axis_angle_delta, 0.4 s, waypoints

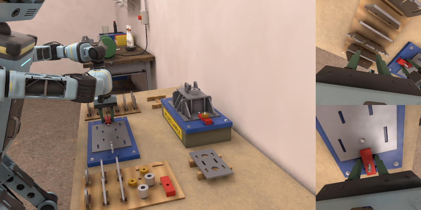R 429 156 29, -1 -1 -100, -100 1 1, 39. L 427 381 128, 0 -1 -100, 26 -96 1, 46. Base. Camera 411 -1134 536, 20 92 -33, 97 -24 -7

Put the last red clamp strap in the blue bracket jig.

right position: 0.0 0.0 1.1; rotation: -0.12 0.90 -0.42 0.1
left position: 0.0 0.0 0.0
base: 0.0 0.0 0.0
